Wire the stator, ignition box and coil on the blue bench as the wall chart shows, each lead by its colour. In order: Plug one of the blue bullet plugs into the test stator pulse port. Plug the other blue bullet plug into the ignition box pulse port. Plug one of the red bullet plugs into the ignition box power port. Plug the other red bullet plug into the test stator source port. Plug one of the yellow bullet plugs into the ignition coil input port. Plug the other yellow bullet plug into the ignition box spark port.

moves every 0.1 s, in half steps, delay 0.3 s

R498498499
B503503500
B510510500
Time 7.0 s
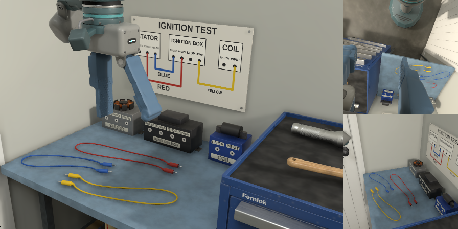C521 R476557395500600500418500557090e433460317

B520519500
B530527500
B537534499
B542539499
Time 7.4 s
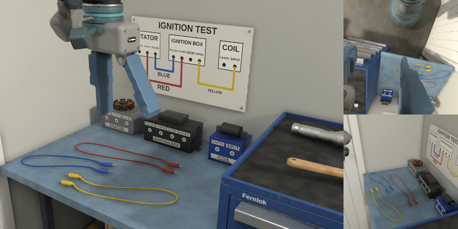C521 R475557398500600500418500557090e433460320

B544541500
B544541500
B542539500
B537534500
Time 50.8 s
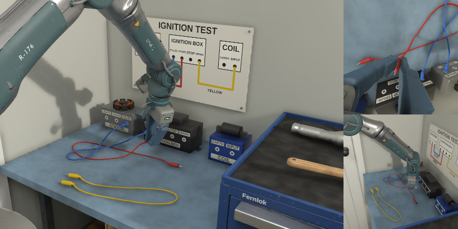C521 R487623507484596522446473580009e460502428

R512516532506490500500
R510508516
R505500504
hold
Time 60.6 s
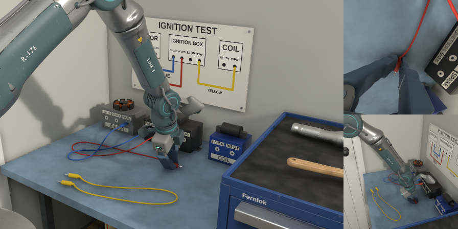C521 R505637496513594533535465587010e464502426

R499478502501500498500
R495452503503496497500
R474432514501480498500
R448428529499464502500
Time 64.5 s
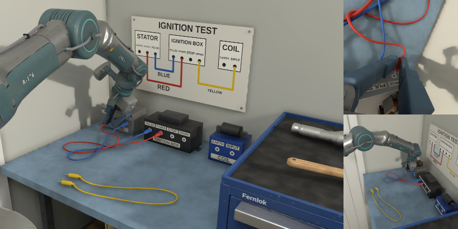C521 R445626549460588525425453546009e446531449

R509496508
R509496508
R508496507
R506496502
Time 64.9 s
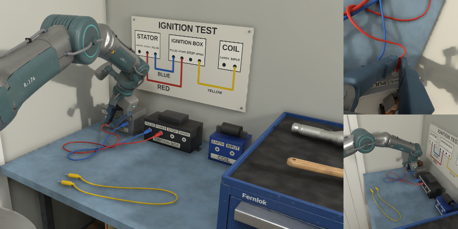C521 R446627551460588524425453546009e446535450

hold
hold
R504496501501500498507
R503496500
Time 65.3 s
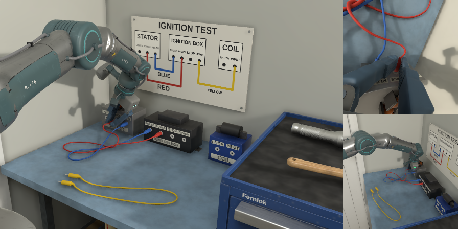C521 R446626552460588524425453546009e447537451

hold
hold
R495500496
R491502495
R491504495
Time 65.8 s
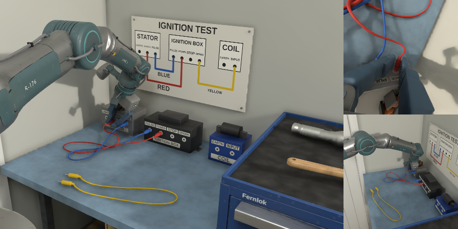C521 R447626552460588524425453546016e447537451

R495502493
hold
R498496496
hold
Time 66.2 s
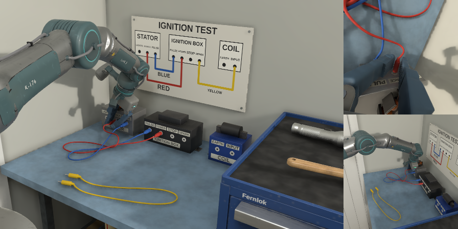C521 R446627552460588524425453546016e446537451

R500498497500500500484
R501498496
hold
hold
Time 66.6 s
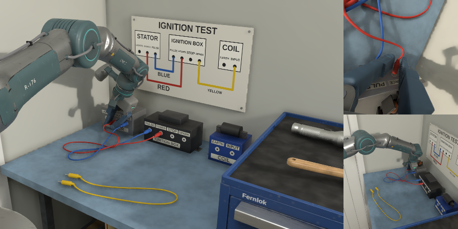C521 R445628552460588524425453546016e446536451

hold
hold
R501494498
R504494501
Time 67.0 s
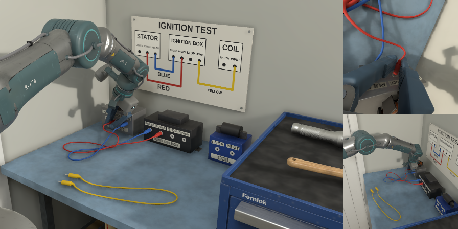C521 R445628552460588524425453546011e446537451

R506492505
R509492511
hold
R509492511
R506492508
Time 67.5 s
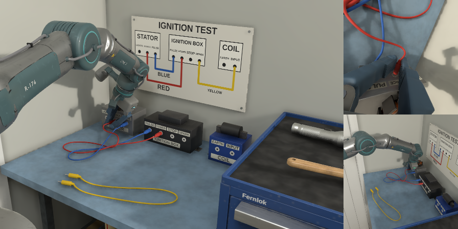C521 R445628552460589523425454547011e446538451

R505494507
R502496501
R500496497
hold
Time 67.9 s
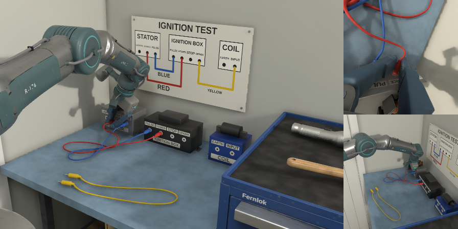C521 R446628552460589523425454547011e446540451

R500496494
hold
hold
hold
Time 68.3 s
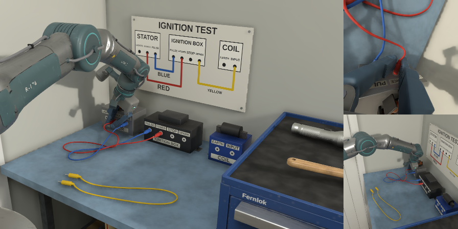C521 R446628553460588524425453546011e446539451

R501494496500500500510
R501494496500500500509
hold
hold
hold
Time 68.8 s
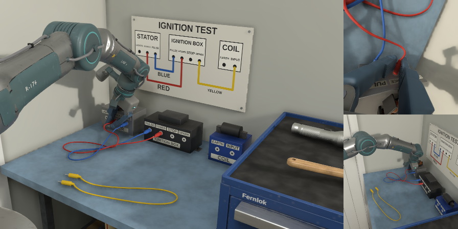C521 R446628553460588524425453546011e446538451

hold
R498496499
R497496497
R495496496
R495496493
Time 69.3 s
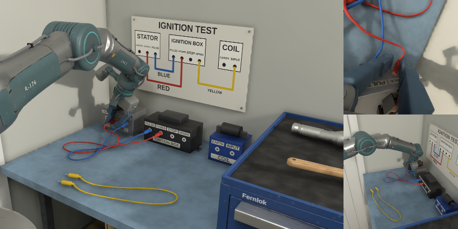C521 R446628553460588524425453546019e446538451

R498496493
R502498494502500501480
hold
R502498494
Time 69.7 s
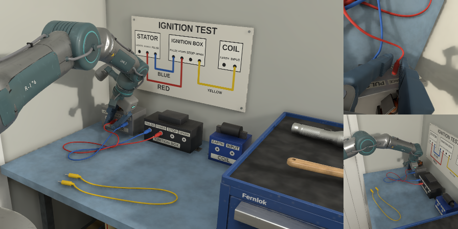C521 R445628553460588524425453546020e446537451

hold
hold
hold
R500496497
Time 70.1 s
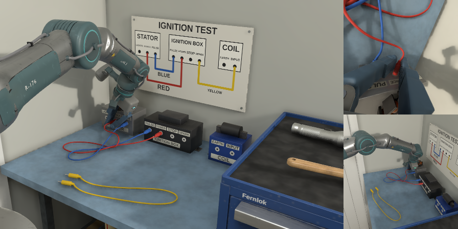C521 R446628552460588525425453546011e446537451

R503494503
R506494505
R508492509
R508492512
R508492509
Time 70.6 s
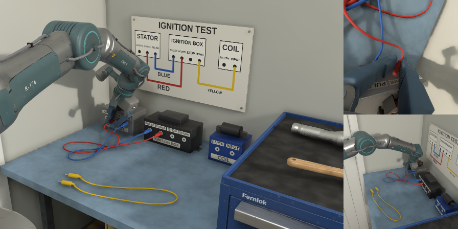C521 R446628552460588524425453546011e446538451

hold
R505494507
R503496503
R502496501
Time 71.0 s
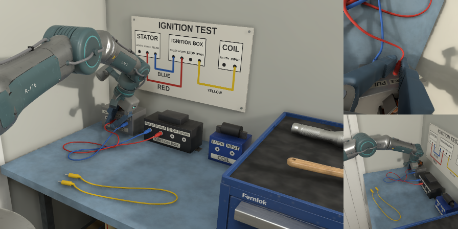C521 R446628552459588523425453547011e446540451

R500496497501500498500
hold
hold
R500496497500500500513
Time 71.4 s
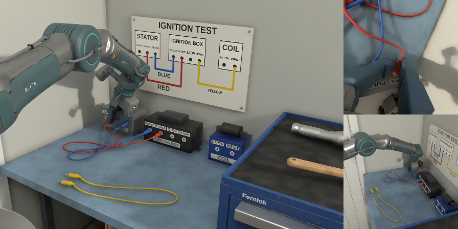C521 R446628553460588524425453546011e446539451

R498496499
hold
hold
hold
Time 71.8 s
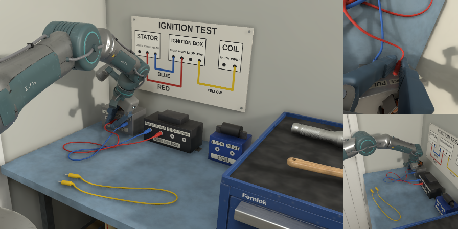C521 R446628553460588524425453547011e446538451

hold
hold
R513470488500500500495
R521442476501494498500
R520432453504476490500
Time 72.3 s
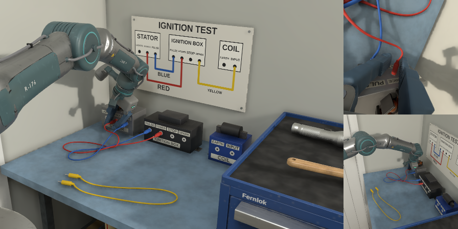C521 R445628553460588524425453546023e446538451

R507444432503454481500
R491466410501438477500
R481490391500432479500
R478504382497428482500
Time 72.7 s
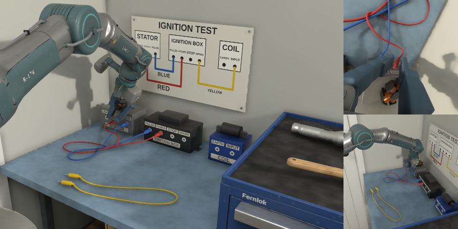C521 R449617546462590521417457536018e447528448

R478510382495428485506
R480512387494426489500
R480512392492426491500
R482510394492426493500
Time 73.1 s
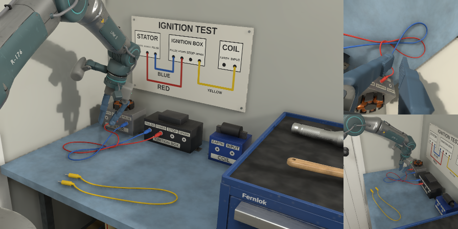C521 R445616523470595505405471488018e442510441

R483508395493424496500
R483506395490424499500
R483506398489424501500
R485510407487430502500
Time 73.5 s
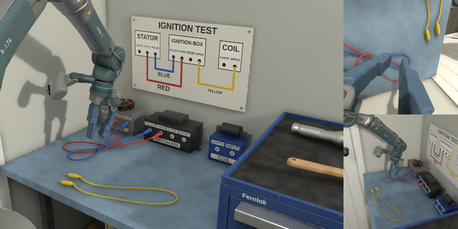C521 R441619500479597487424475440024e437500436

R488514423486442504500
R492522445488460505500
R494526468490476502500
R498516485494490500500
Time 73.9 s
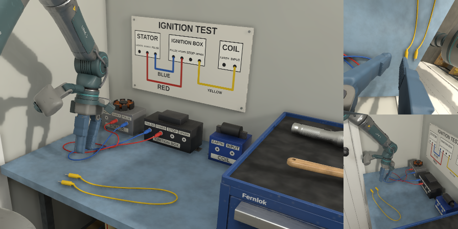C521 R437621480489595472465470411024e432494431

hold
hold
hold
R500498497
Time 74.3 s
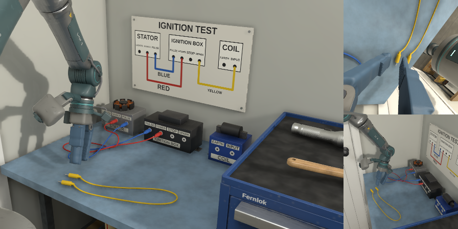C521 R436626475492593465479464409024e431496433

hold
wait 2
R501514490500500500489
R500530484
R500538482500498500500
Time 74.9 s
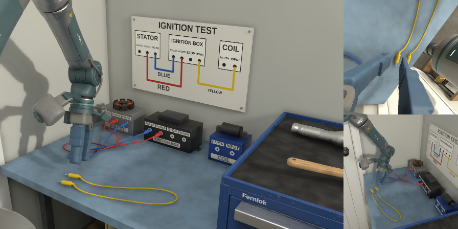C521 R436626474492593465479464409024e431496433

R499536480
R499526486
R498516490
R499512492
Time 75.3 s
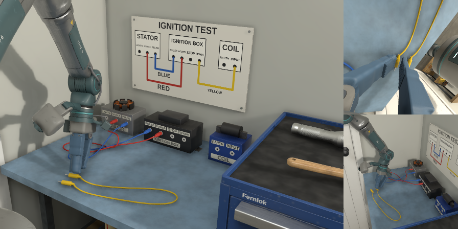C521 R436632472492593465479464409013e431498435

R500508494
hold
R501500496500500500503
R501500496500500500497
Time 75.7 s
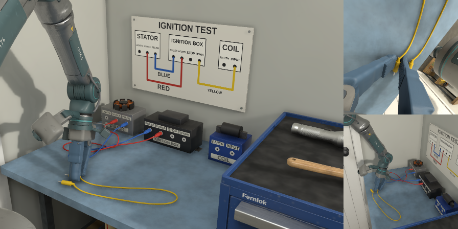C521 R436637470492593465480464409012e431500437

hold
hold
hold
hold
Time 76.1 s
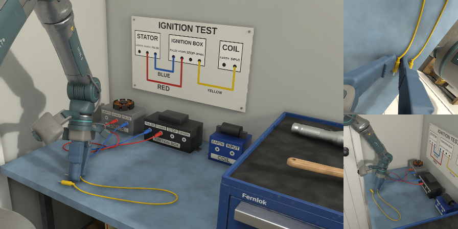C521 R436637470492593465480464409013e431500437

R500500497500500500497
hold
hold
hold
hold
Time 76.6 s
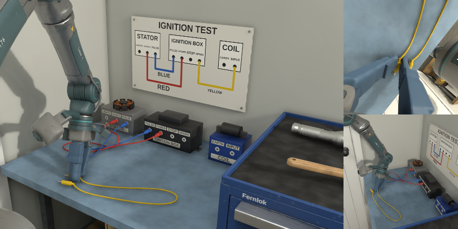C521 R436637470492593465480464409009e432500437

R501478498504502498500
R506454500505506497500
R531438501508522494500
R561442503506542490500
R588458505504554490500
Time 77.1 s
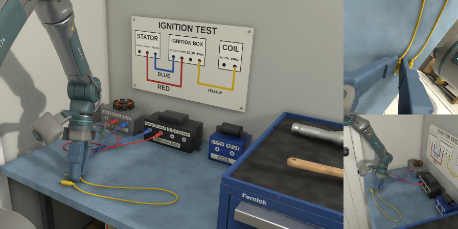C521 R436636470492594465479465409009e431499436

R601478509501560490500
R608492507501562490500
R609496505501560490500
R611496504499560489500
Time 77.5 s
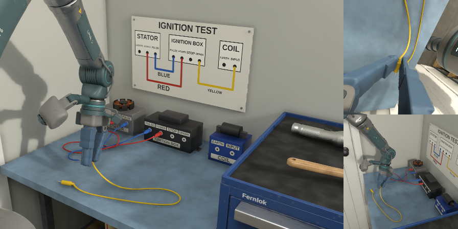C521 R445625471491595472458470414009e438492428

R611496507499560489500
R613496508502558489500
R613496508502556489500
R611496507502556489500
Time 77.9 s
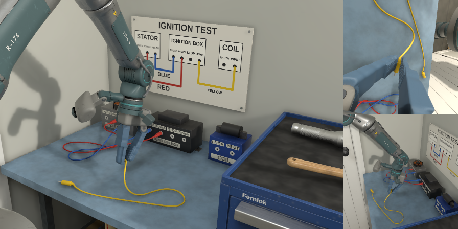C521 R472623473485596478418475448009e452495426

R613496508505556488500
R614496507505556488500
R614498509505554488500
R614500512505554488500
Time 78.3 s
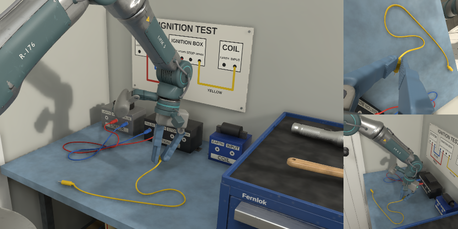C521 R494623474484597484403481483009e465501423

R612502518506552490500
R600508526509544489500
R582516534509534489500
R552518538506518490500
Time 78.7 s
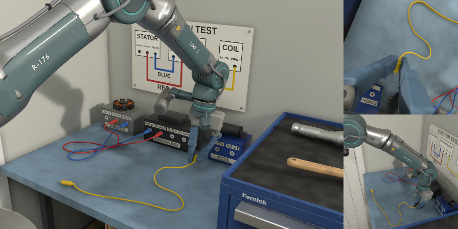C521 R519623476486599493404488525009e477509421

R528516535505504491500
R508508521
hold
R497496500
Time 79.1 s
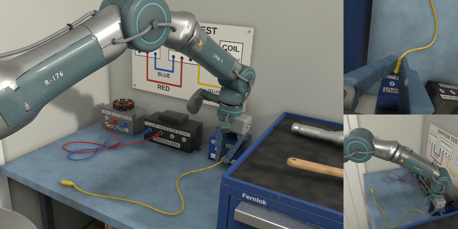C521 R541626483492600502416492554009e485521421

hold
hold
hold
hold
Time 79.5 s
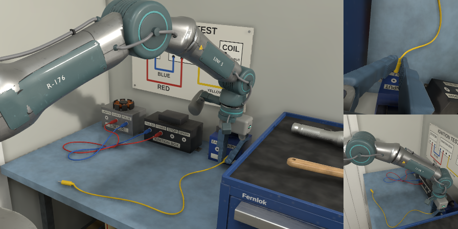C521 R542627486494600503416493553009e485523423

hold
hold
R494498500
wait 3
R499496502
